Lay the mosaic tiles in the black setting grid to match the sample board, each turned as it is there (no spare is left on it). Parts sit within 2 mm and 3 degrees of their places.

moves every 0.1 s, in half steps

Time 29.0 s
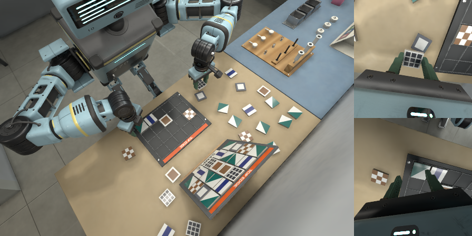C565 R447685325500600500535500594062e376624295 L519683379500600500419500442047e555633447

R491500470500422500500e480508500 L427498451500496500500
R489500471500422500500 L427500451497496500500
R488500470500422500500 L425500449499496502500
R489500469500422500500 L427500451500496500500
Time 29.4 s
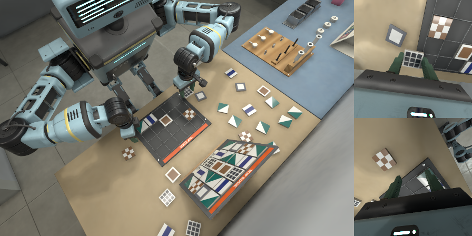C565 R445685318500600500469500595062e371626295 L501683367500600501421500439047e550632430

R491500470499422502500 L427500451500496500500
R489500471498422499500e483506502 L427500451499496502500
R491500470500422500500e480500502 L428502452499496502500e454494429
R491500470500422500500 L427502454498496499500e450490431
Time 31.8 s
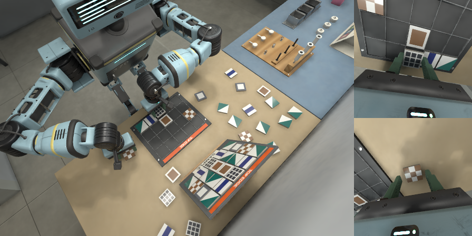C565 R438689298500600500413500450062e360633295 L470688346500600500425500434047e527632397

R500522500 L500516500500502500500
R500518500 L500512500
R500512500 L500508500
R500506500 L500504500
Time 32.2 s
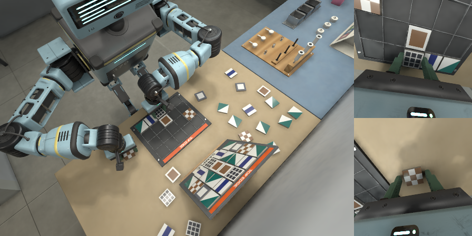C565 R438693298500600500414500449062e361635295 L470691346500600500424500435047e527634397

L500502500
hold
R500500500500500500481 L500500500500500500510
L500500500500500500509
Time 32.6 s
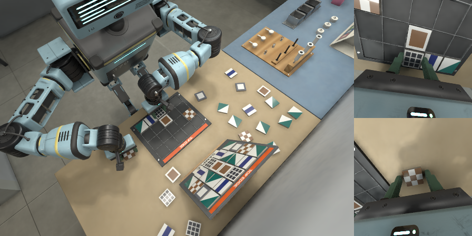C565 R438694298500600500414500449061e360635295 L470691346500600500424500435048e527634397

hold
hold
R500498500 L500498500
R500484500500500500495 L500490500
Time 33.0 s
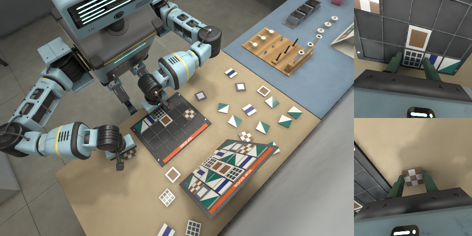C565 R438694298500600500414500449047e360635295 L470691346500600500424500435056e527634397

R503470502500498500500 L503480502500500500506
R513464513500496500500 L518476509500502500500
R526468525499494502500 L535478517500506500500
R544476542499490502500e549478495 L558482527500510500500
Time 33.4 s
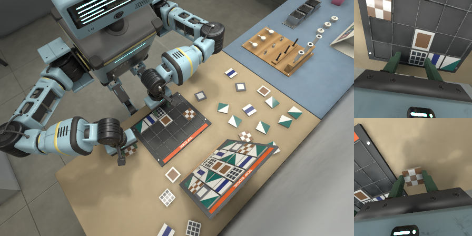C565 R442686302500600500416500446047e364632295 L475686349500600500422500437062e530632400

R555482556500486500500e562480495 L577486537500514500500
R561492562500484500500e571484497 L591492543500516500500
R560500559500486500500 L594498545500516500500
R550506549501488498500 L594500545500516500500
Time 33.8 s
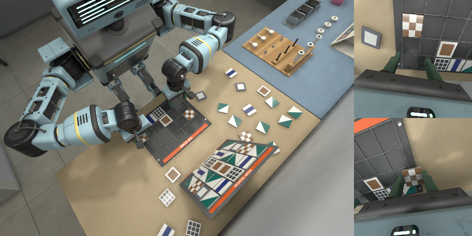C565 R455685315500600499422500437047e379628294 L495684358500600499415499447062e543632415

R537508537501490498500 L594502545501516498500
R523506523500494500500 L591506543501516498500e535504575
R513504513 L586510539501514498500e531506575
L569512531500512500500e522510560
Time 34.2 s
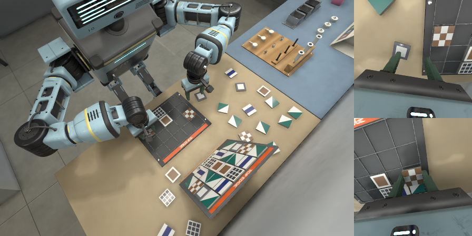C565 R460686319500600500425500434047e386629294 L512686366500600500410500456062e551634433

L552514525500510500500e514510544
L532510515e508506526
L517508508501502498500e503500512
L508504503e500500503
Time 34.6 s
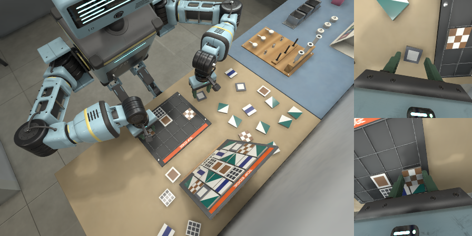C565 R460686319500600500425500434047e386629295 L520688370500600500408500460062e553635440

hold
hold
hold
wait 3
R499506502500498500500 L498508499500502500500
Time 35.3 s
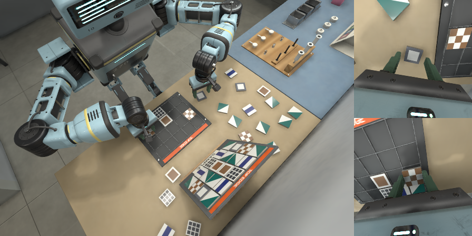C565 R460686319500600500425500434047e386629295 L520688370500600500408500460062e553636440

R499514502 L497516500500504500500
R499518502 L497520500500504500500
R500518500 L500520500
R500516500 L500518500500502500500
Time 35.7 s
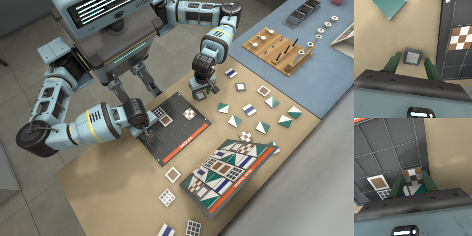C565 R460690319500600500425500434047e386631294 L520692370500600500407500462062e553638439

R500510500 L500514500
R500504500 L500508500
R500502500500500500510 L500504500500500500481
R500502500500500500509
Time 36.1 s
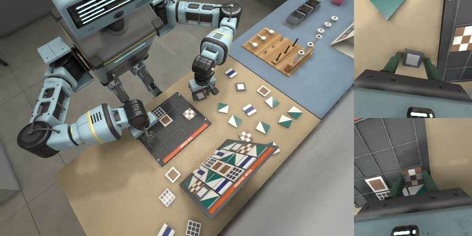C565 R460691319500600500425500434048e386632294 L520694370500600500407500463062e553639439

hold
hold
R500496500 L500496500
R500474500 L498484499500500500495
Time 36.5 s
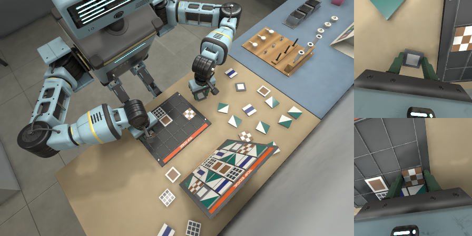C565 R460691319500600500425500434056e386632294 L520694370500600500407500463047e553639439

R496450499500500500540 L495470496500498500500
R478444496500500500540e473470502 L480466487500490500500
R458450492500500500540 L461470472500482500500
R433460486500500500530 L436478452500474500500e476478433
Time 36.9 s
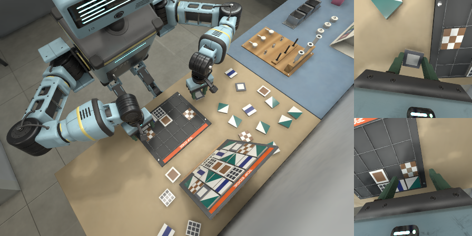C565 R455680318500600500425500434089e381626295 L516688367500600500410500456047e552636435

R411470481 L418486439500466500500
R395482479 L423496445500468500500
R389492477 L441502459499474502500
R388496478 L464504475499482502500
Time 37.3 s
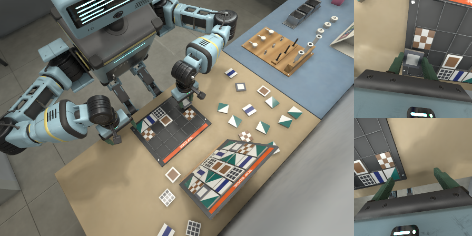C565 R436676314501600499425500434105e357628297 L501686357500600501421501439047e544633418

R388500478502500501500 L481504485
R392502479 L492502494500498500500
R401502481
R419500483
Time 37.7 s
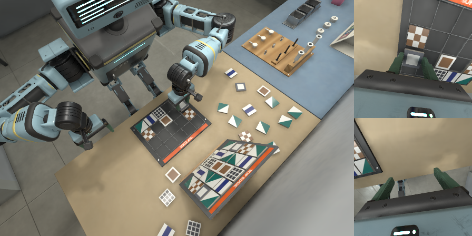C565 R410675309501600500425500434105e333634307 L497687354500600500425500434047e543634416

R439500488
R463502492
R481500495
R491500498
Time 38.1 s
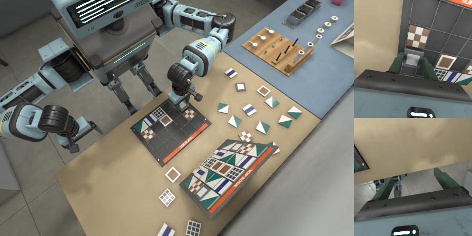C565 R400675307500600500425500434105e324637313 L497687354500600500425500434047e543634416

R498500499500502500500
hold
hold
hold
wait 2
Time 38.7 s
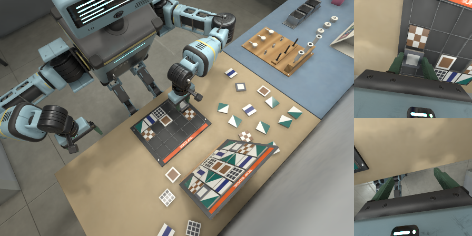C565 R400675307500600500425500434105e324637313 L498687354500600500425500434047e543634416

L500508500
L500514500
L500518500
L498518499
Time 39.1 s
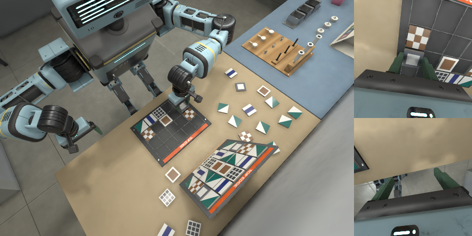C565 R400675307500600500425500434105e324637313 L497690354500600501425500434047e543635415

L498514499
L500510500
hold
L499502502500500500510
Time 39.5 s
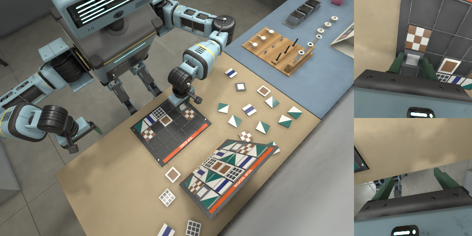C565 R400675307500600500425500434105e324637313 L497692354500600500425500434047e543637415

L500502500500500500509
hold
L500500500
L500498500
L502488501
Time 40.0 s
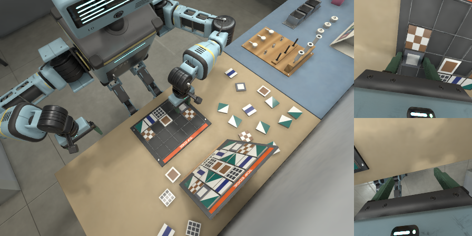C565 R400675307500600500425500434105e324637313 L497692354500600500425500434056e543637415

L504478501500498500506
L520474500500494500500e506478512
L544476499500488500500
L572482498500478500500
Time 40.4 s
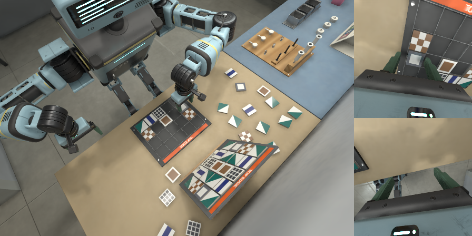C565 R400675307500600500425500434105e324637313 L502687354500600500428500431062e544633418

L594488500500470500500
L610492499497466500500
L615496498498464499500
L610504499500466500500
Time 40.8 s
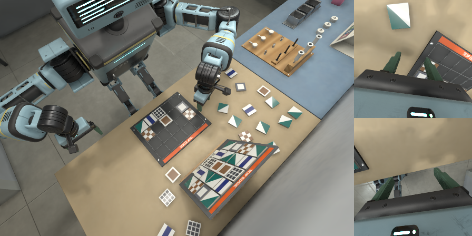C565 R400675307500600500425500434105e324637313 L525685353500600500448500415062e549634426

L602510499500468500500e508500519
L585512498500474500500
L564510499500480500500
L540510501501488498500
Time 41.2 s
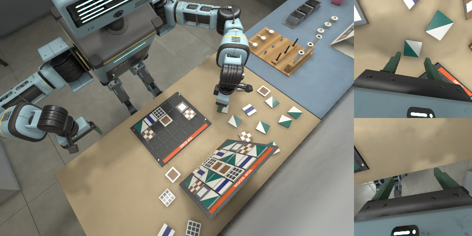C565 R400675307500600500425500434105e324636313 L544687353499600500466500406062e550635429

L521506499500494497500
L508504499
hold
hold
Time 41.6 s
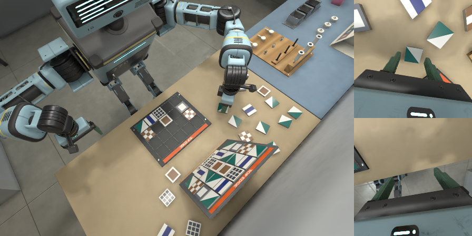C565 R400675307500600500425500434105e324637313 L547688353500600500468500405062e550635430

hold
hold
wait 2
L498508499500496500500
L500516497500494500500
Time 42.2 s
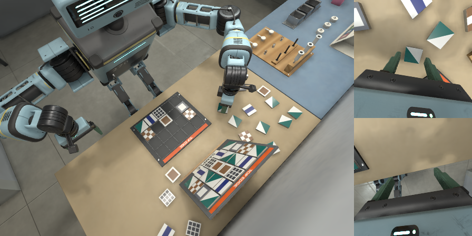C565 R400675307500600500425500434105e324636313 L547689353500600500469500405062e550635430

L500522497500496500500
L500522500500496500500
L500520500
L500512500
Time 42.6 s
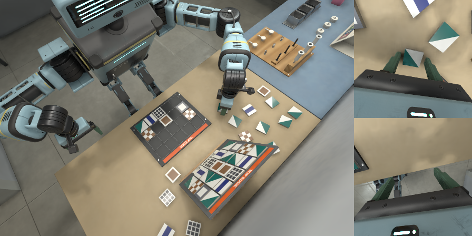C565 R400675307500600500425500434105e324636313 L547694352500600500472500404062e550638429

L500506500
hold
hold
L500500500500500500481
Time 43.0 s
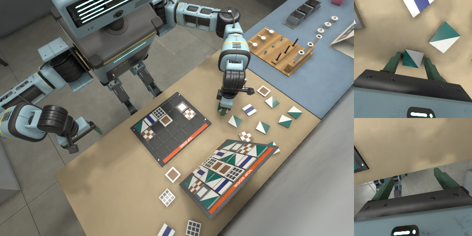C565 R400675307500600500425500434105e324636313 L547694352500600500472500404061e550638429

hold
hold
hold
L500498500
L498482499500500500495
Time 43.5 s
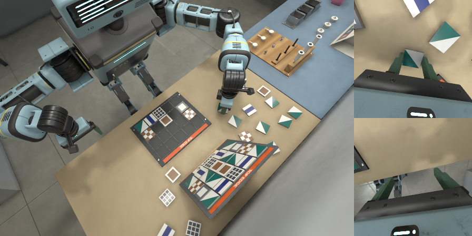C565 R400675307500600500425500434105e324636313 L547694353500600500472500404047e550638429

L494464501499502502500
L479458504500506500500
L461462508500510500500
L435470512500518500500e500482503
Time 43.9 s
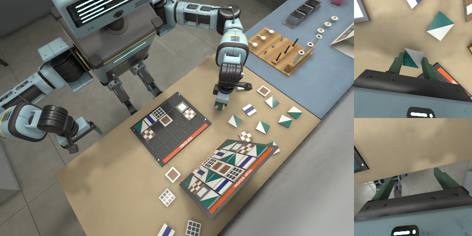C565 R400675307500600500425500434105e324636313 L540685354500600499466500406047e550635430

L414478517502524501500e498482499
L400488518502528501500e496486495
L391492519500530500500
L390500521500532500500
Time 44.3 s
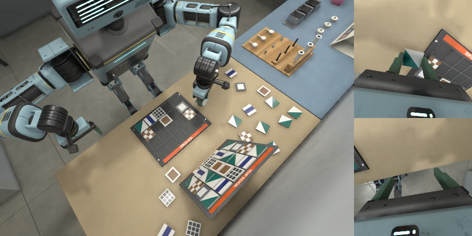C565 R400675307500600500425500434105e324637313 L521683357501600500449500414047e549632429

L391504519502532501500
L395508517502528501500
L405512518502526501500
L419514516500522500500e483502467
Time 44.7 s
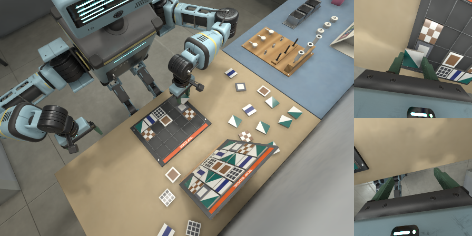C565 R400675307500600500425500434105e324637313 L498684362500600500431500427047e546633422

L440514512500516500500e485496473
L462510506502510501500e491500483
L480508502500506503500
hold
